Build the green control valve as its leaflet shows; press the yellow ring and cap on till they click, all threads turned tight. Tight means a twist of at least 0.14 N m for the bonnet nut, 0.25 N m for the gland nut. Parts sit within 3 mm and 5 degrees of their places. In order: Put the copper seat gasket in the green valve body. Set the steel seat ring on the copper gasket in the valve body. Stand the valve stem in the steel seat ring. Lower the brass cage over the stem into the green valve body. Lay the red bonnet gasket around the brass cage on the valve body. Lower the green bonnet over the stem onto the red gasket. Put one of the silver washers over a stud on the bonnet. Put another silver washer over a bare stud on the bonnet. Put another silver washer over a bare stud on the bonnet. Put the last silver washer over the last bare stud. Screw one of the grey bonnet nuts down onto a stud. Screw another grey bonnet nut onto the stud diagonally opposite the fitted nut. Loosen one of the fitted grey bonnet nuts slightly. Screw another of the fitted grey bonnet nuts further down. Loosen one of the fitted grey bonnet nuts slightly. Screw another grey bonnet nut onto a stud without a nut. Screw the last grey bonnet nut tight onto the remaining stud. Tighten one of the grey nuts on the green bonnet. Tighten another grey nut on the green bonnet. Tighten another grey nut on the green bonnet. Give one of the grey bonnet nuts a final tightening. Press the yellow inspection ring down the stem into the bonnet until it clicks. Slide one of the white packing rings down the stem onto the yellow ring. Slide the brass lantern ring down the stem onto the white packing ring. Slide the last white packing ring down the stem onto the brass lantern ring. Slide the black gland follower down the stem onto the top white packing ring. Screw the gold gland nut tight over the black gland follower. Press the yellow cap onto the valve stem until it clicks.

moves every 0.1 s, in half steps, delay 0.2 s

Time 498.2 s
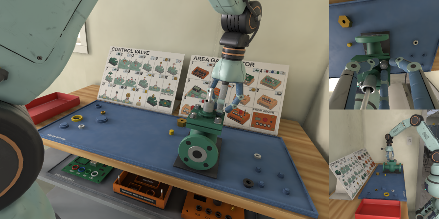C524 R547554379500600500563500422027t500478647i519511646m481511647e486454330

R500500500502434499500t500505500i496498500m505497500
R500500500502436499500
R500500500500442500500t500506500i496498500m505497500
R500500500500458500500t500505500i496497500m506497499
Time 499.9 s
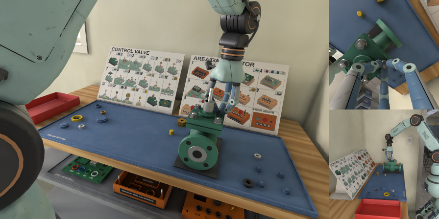C524 R547554379500600500600500492011t500487646i512507646m489507646e486454330

R500498500500504500500t500526483i469482473m532480472
R500498500500506500500t500529481i466481469m535478468
R500498500500506500500t500532477i463479464m537477463
R500498500500506500500
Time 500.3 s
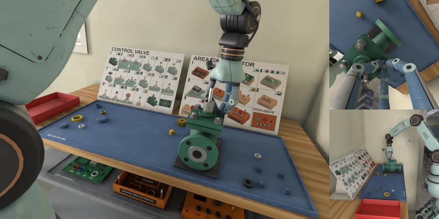C524 R547554379500600500599500489010t500487646i512507646m489507646e486454330

R500498500500506500500i463480465
R501498502500506500500t500531478
R501498502500508500500
R500498500500508500500
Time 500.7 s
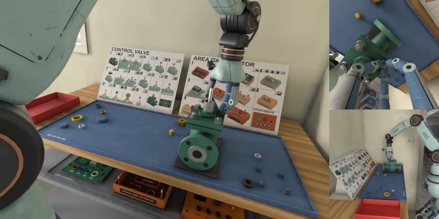C524 R547554379500600500599500485010t500487646i512506646m490507646e486454330

hold
hold
R500498500500522500500i462481465m536476464
R501498502500538500500
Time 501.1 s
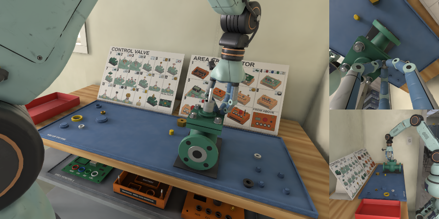C524 R547554379500600500598500481010t500487646i512506646m490507646e486454330

R501498502500528500500
hold
hold
R500498500500514500500
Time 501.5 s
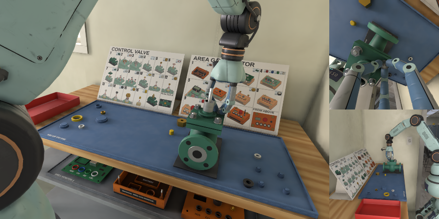C524 R547554379500600500594500465010t500487646i512506646m490507646e486454330

R500498500500526500500
R503498501500518500500i461482464m535475464
hold
hold
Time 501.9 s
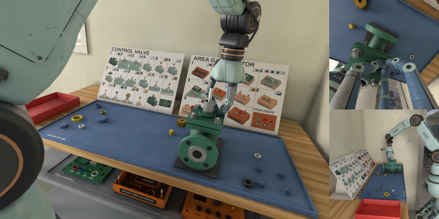C524 R547554379500600500589500454010t500487646i513505646m491508646e486454330

Ri460484464m534474464
hold
hold
hold
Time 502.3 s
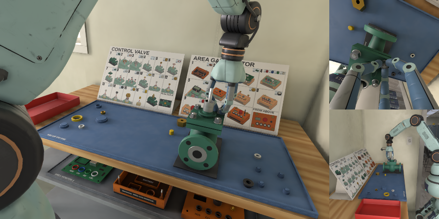C524 R547554379500600500588500452010t500487646i513505646m491508646e487454330

Rm534473464
hold
hold
hold
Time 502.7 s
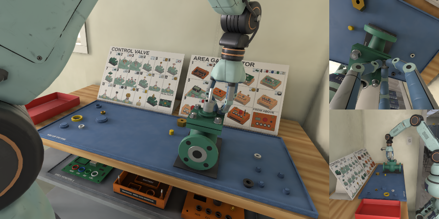C524 R547554379500600500588500452010t500487646i513505646m490507646e487454330

hold
Rt501531478i460484464m534473464
hold
hold
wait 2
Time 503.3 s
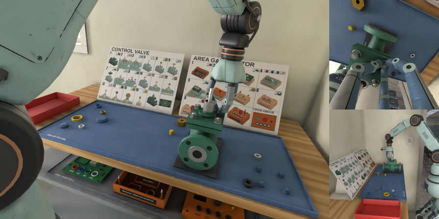C524 R547554379500600500588500452010t500487646i512506646m490507646e487454330

Rt501531478i460485463m533473464
R500498500502504499500
R500498500500510500500
R500498500500512500500
R501498502500508500500
hold
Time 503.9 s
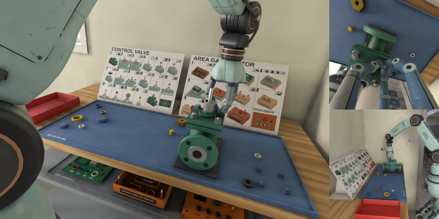C524 R547554379500600500586500450010t500487646i512506646m490507646e486454330

hold
R500498500500506500500
R500498500500510500500
R500498500500508500500t501531478i459485463m533472463
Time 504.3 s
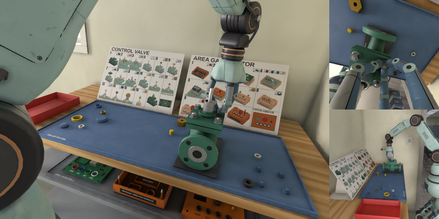C524 R547554379500600500585500447010t500487646i512506646m489507646e486454330

hold
hold
hold
hold
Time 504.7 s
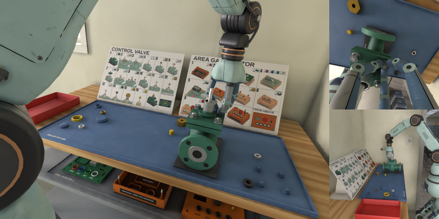C524 R547554379500600500583500444010t500487646i512506646m489507646e486454330

R500496500
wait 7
R500496500499508498500
R500496500499512498500
R500496500500510500500
hold
hold
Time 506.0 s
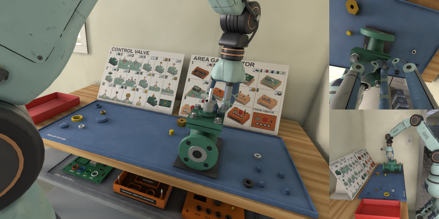C524 R547554379500600500580500440010t500487646i512506646m489507646e486454330

hold
Rt501531479i459486463m533471464
Rt501531479
R502494499t501531478
hold
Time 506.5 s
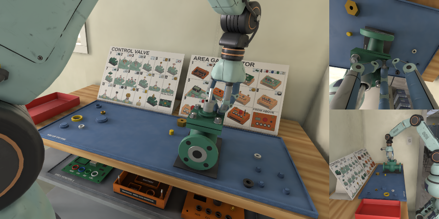C524 R547554379500600500579500439010t500487646i512506646m489507646e486454330

hold
R500494500502514499500
R500494500502526499500
R500494500500520500500
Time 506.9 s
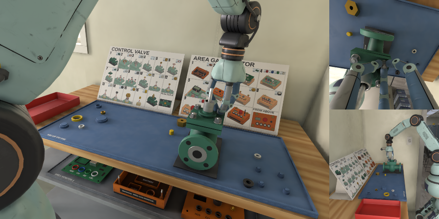C524 R547554379500600500578500438010t500487646i512507646m489506646e486454330

hold
hold
R502494499500516500500
R502494499500526500500
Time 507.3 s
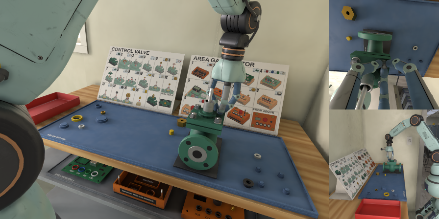C524 R547554379500600500572500430010t500487646i512507646m489506647e486454330

R500494500500520500500
hold
hold
R502494499501512497500
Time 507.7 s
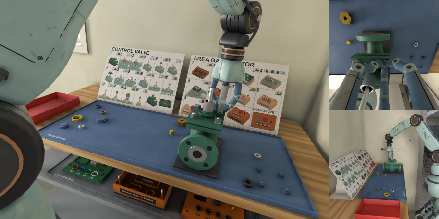C524 R547554379499600500563500422010t500487646i512506646m489507647e486454330

R502494499499520498500
R502494499500516500500
Rt501531479m533470463
Rt501531479
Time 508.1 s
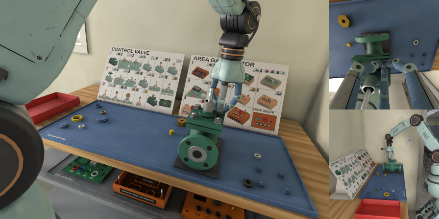C524 R547554379500600500557500418010t500487646i512506646m489507646e486454330

Rt501531479
Rt501527482i462488469m530473468
Rt500512494i483493490m515488490
Rt500499500i501500500m500501500
